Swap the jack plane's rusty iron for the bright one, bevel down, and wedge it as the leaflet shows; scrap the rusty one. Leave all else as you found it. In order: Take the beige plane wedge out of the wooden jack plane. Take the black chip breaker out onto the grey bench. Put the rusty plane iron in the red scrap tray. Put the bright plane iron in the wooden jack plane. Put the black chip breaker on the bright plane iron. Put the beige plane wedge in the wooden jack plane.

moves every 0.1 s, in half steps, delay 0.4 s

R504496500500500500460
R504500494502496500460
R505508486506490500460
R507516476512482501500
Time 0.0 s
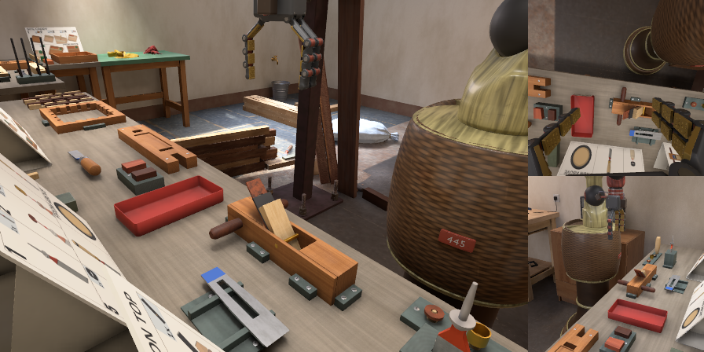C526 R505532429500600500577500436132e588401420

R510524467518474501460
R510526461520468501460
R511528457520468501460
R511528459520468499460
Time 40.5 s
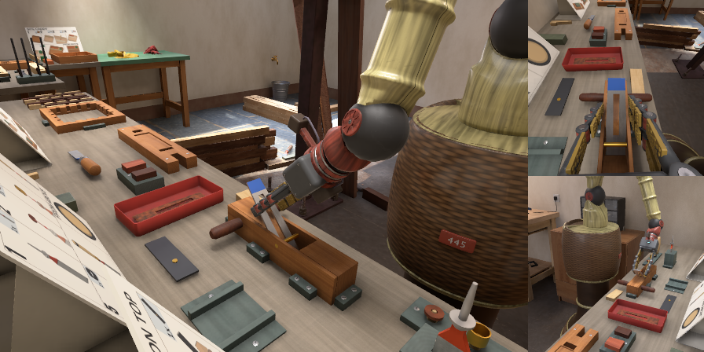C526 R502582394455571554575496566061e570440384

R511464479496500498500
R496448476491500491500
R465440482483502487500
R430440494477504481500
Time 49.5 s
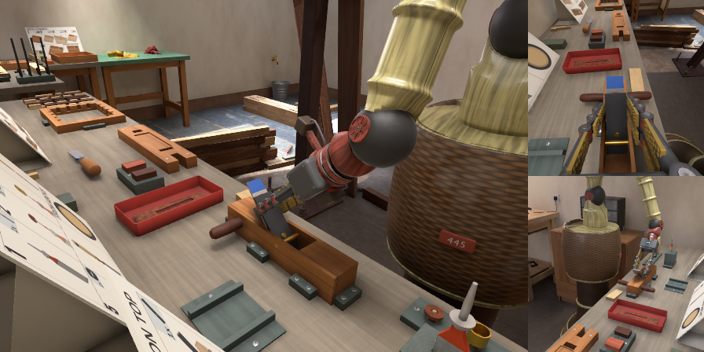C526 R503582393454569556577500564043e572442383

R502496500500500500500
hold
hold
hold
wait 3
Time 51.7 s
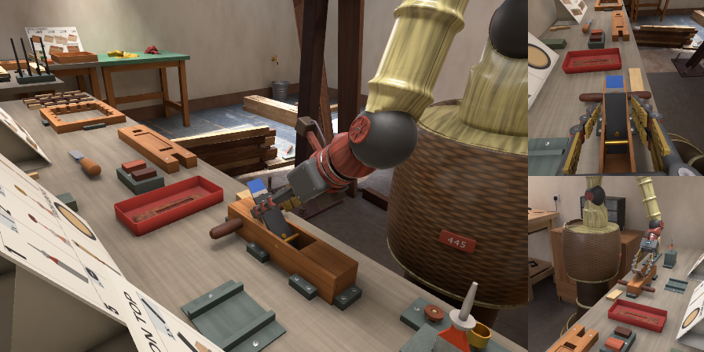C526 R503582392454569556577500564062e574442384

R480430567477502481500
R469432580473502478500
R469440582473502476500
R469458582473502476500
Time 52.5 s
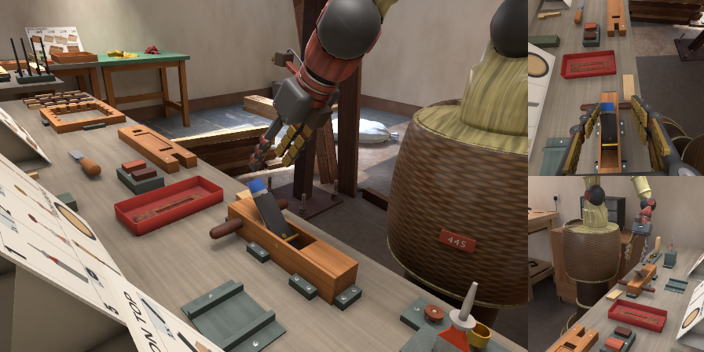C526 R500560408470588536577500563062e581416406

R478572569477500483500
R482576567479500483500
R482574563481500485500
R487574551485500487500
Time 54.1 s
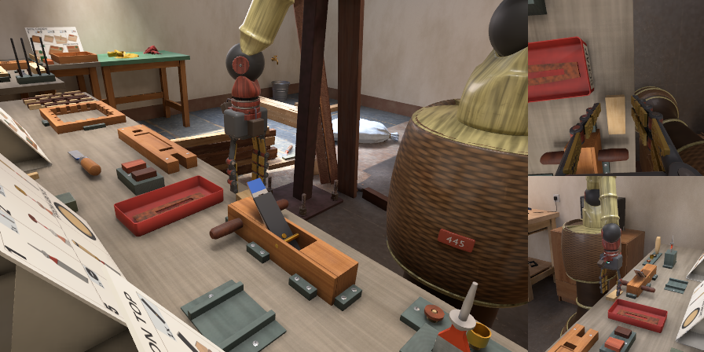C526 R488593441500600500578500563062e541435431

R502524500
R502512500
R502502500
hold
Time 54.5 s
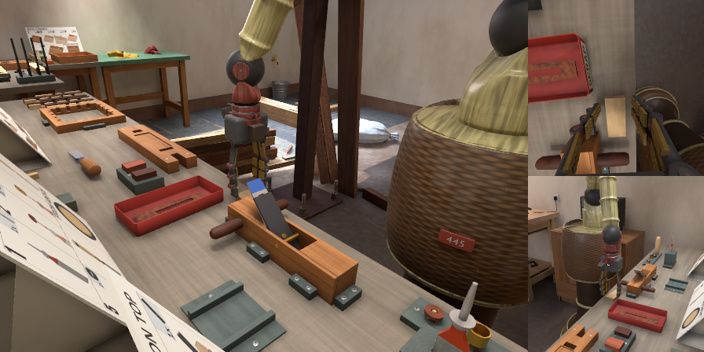C526 R488599440500600500578500563062e539438432

R502496500500500500470
R502496500
hold
hold
hold
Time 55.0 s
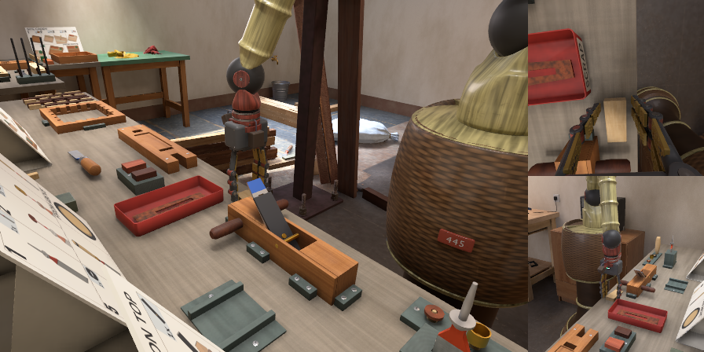C526 R488600440500600500578500563062e538439432

hold
hold
hold
hold
hold
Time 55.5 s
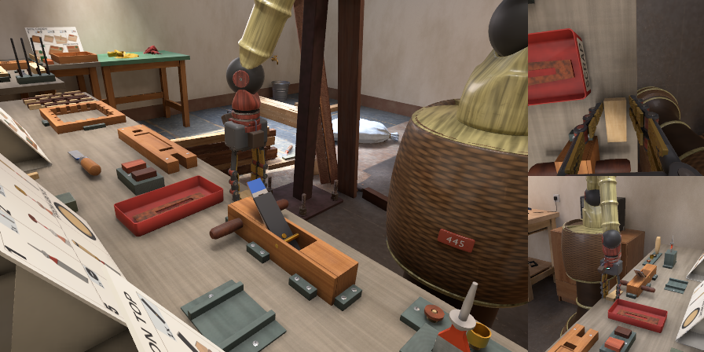C526 R488600440500600500578500563045e538439432

hold
hold
R502476500
R502454500
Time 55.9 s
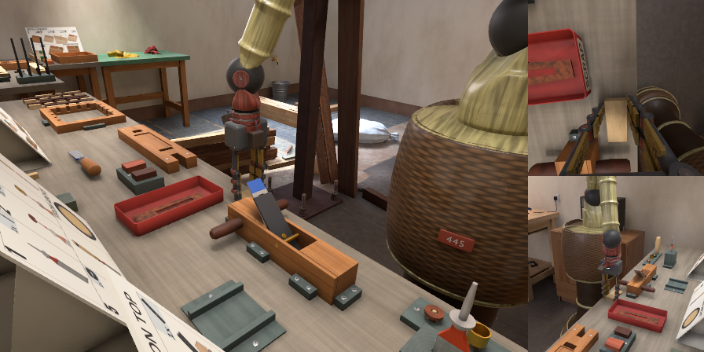C526 R488600440500600500578500563043e538439432

R502424496
R507408488502500500500
R507392482502500502500
R507386480
R505384480
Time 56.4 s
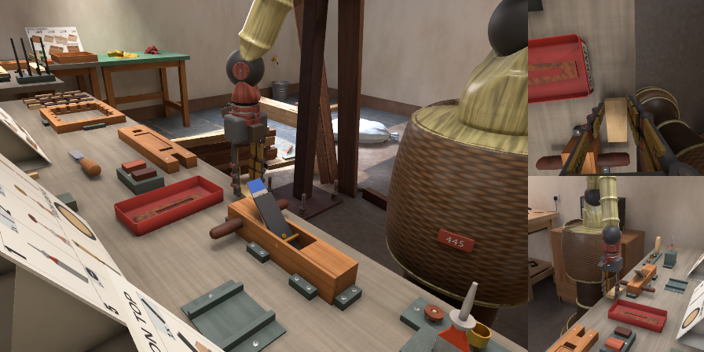C526 R488592440500600500578500563042e542434431

R505384480500500500500
R507384480
R507382480502498500500
R507382478
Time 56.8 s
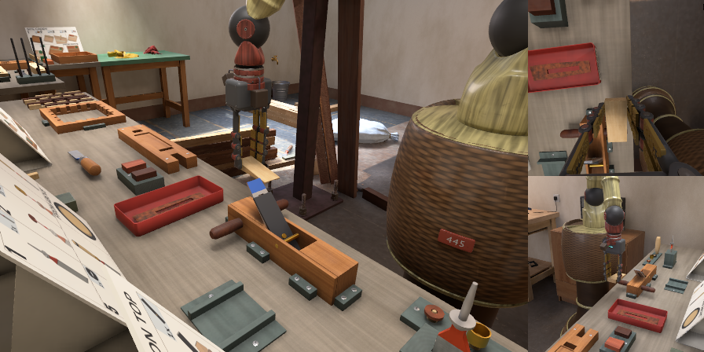C526 R489570436498600501578501563042e555420426

R507386476502500500500
R510402467505500508500
R511426457513498515500
R515474449521496523500
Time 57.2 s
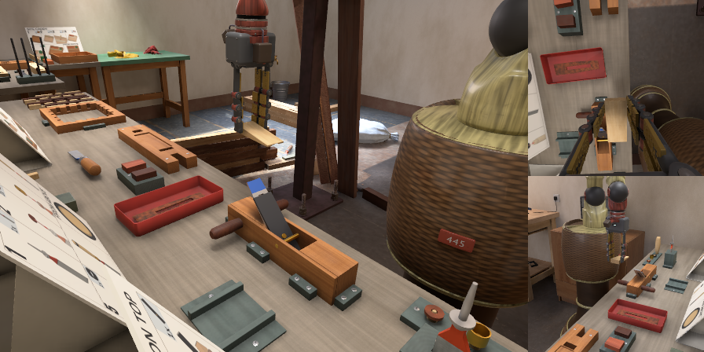C526 R490547432497600502577501563042e570409422

R515518447524496528500
R515552447524496530500
R513560447524496530500
R515564447524496530500
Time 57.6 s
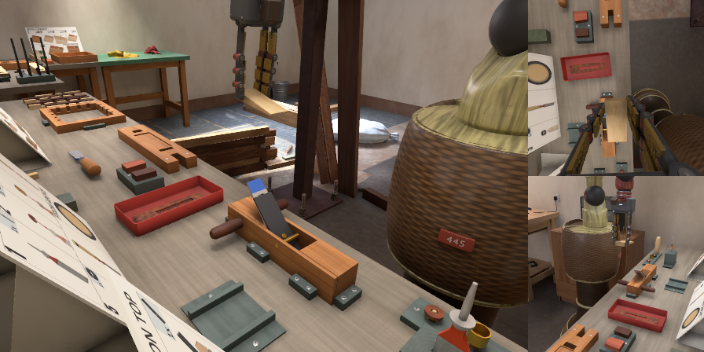C526 R492533424487599511577503564043e584402417

R515562447524496532500
R515562447524494532500
R517562449524494532500
R515564453520496531500
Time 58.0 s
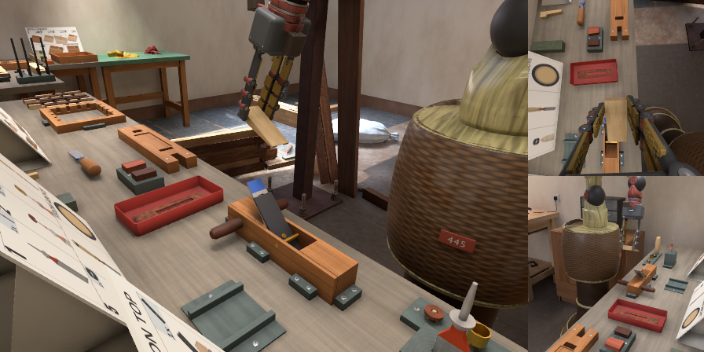C526 R495547412466589529574506567042e587407410

R513564459516496527500
R510554473511496517500
R509542487
R504524498
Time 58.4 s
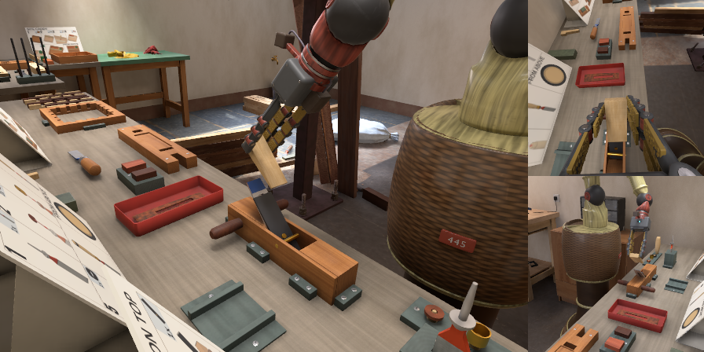C526 R497558403449576541571509570042e587421402

R504510502
R502500502
hold
hold
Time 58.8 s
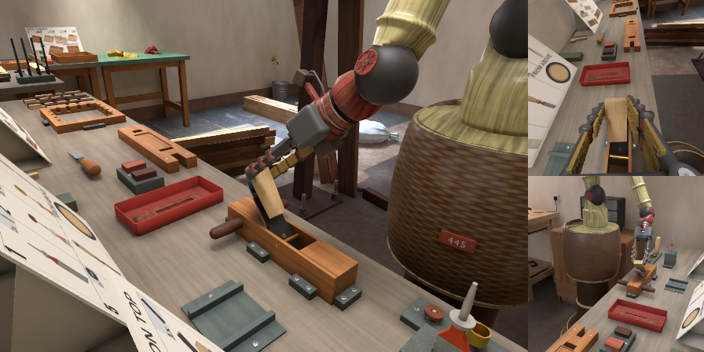C526 R499567399443570544569511572042e584430397

hold
R504506498
R506516494
R510518495500502500500
R510512495500502498500
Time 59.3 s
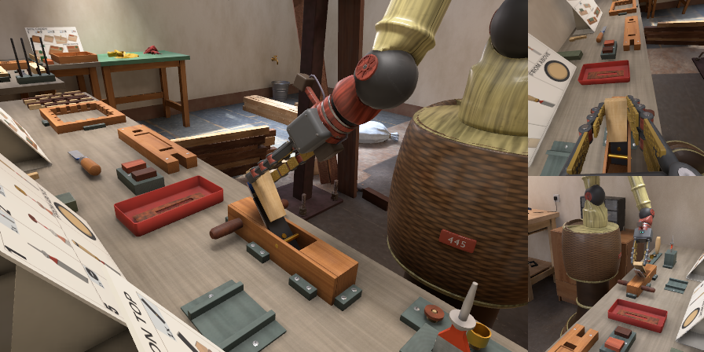C526 R499568399443570543569511572042e584430397

R508508495502506494500
R506506494507510490500
R504508492509514491500
R504512492509512491500
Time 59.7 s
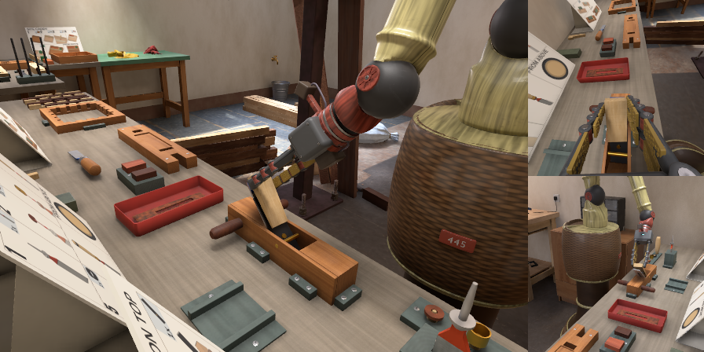C526 R500571398444570544569511571042e582432395

R506516492506508494500
R509518491502506496500
R513520487
R515520485
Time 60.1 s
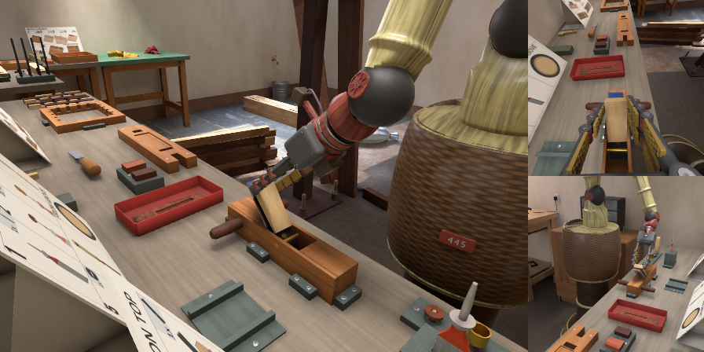C526 R501573396453571552575502566042e576434389

R517522483
R515520485
R513516487
R511512491
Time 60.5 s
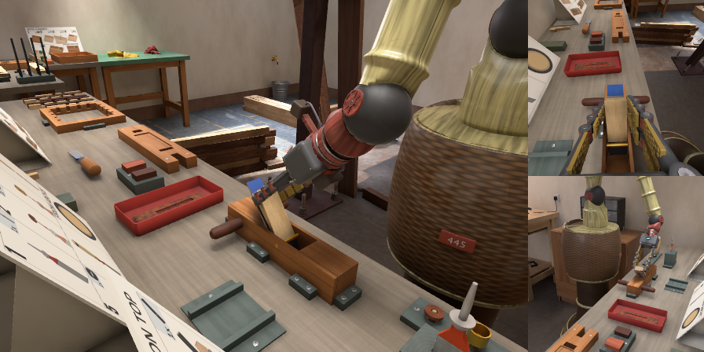C526 R503578393455571554577500563042e574437385

R511512491
R510510493
R508506495
R508506495
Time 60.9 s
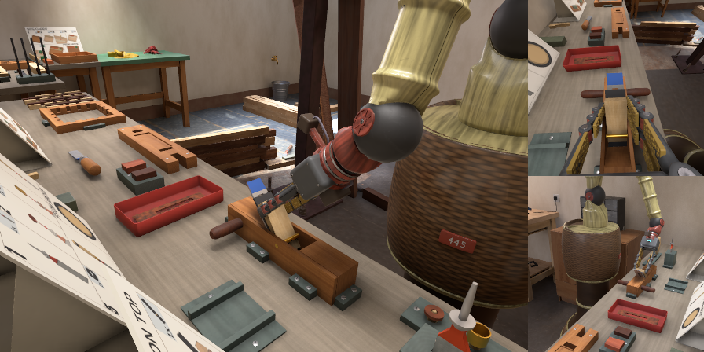C526 R505582390455571554577500564042e573440382

hold
R508506495
R508506495
hold
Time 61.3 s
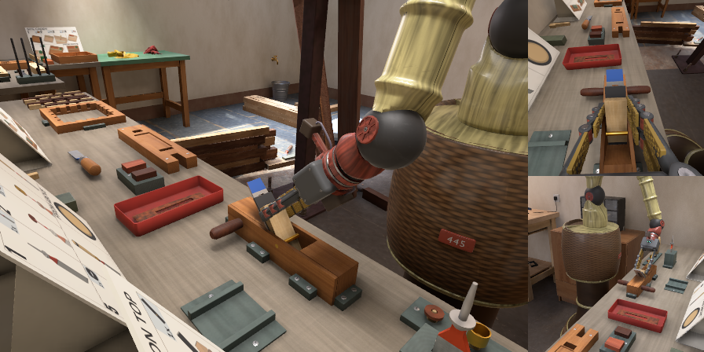C526 R505583390455571555577500564043e573441381

R508506493
hold
R508506493
R508506495
hold
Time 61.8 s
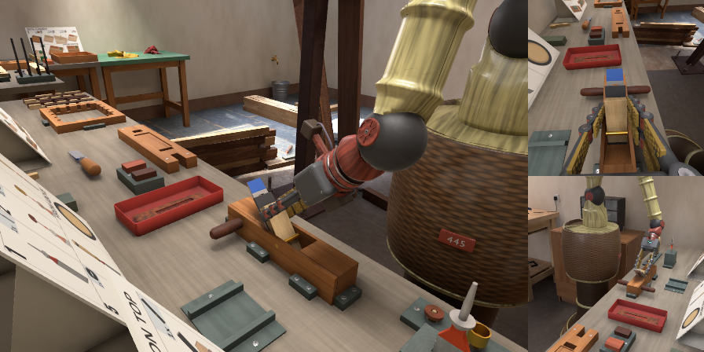C526 R505583390455570555577500564043e573441381

hold
R506502496
R504500500
R502498502
R502496504
hold
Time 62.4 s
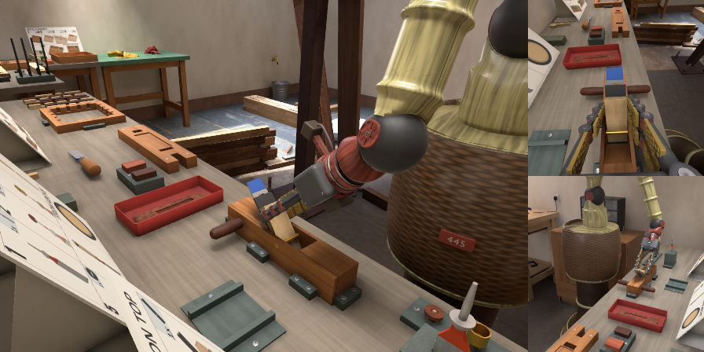C526 R505583390455570555577500563043e573442381

hold
hold
R502494504
hold
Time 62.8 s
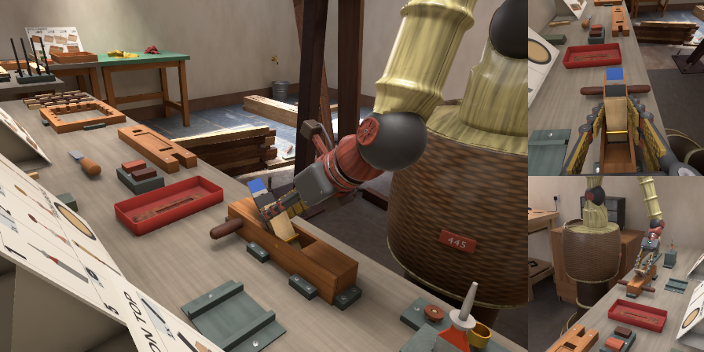C526 R505583390455571554577500564043e573441381

hold
R502496504
R502498502500500498519
hold
hold
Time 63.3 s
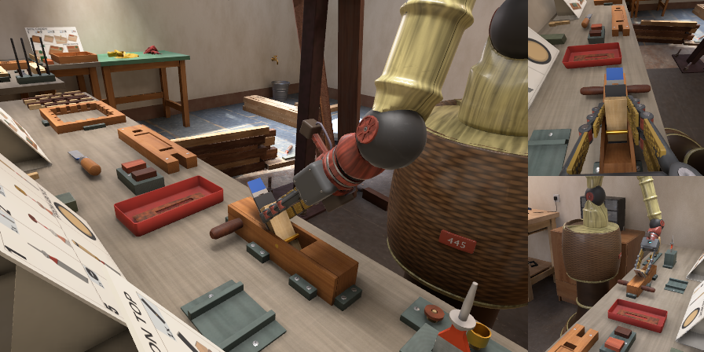C526 R505583390455571554577500564043e573440382

hold
hold
hold
R502494500
R508484493
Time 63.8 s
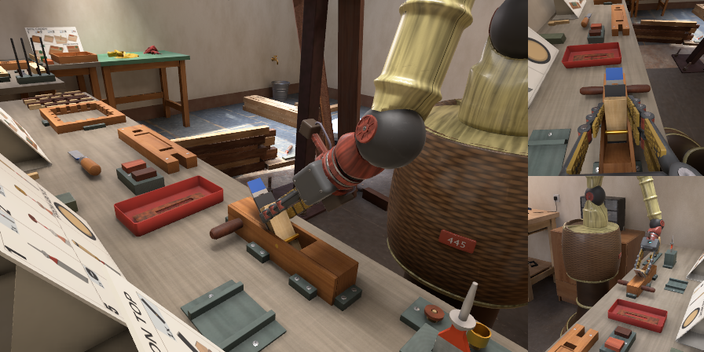C526 R506583390456572554577500564051e573440382

R517472481
R524456471
R528444468
R528426468
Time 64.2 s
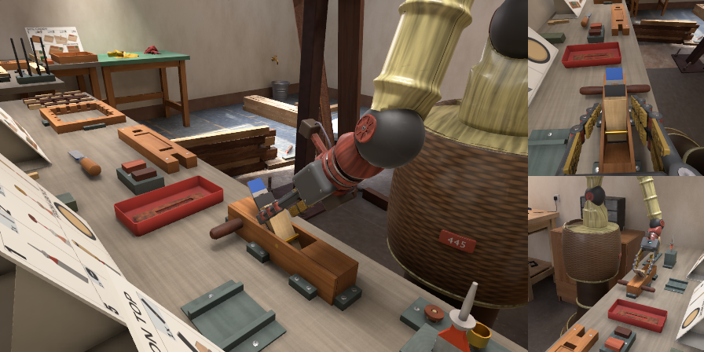C526 R506582389456572554577500564062e573440382

R526414472
R522406475
R517412481
R513432487
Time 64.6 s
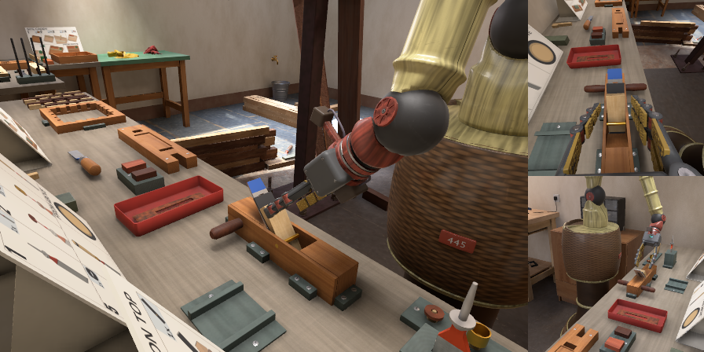C526 R511572383455572554577500564062e580432382

R509452491
R502474494
R500486500
hold
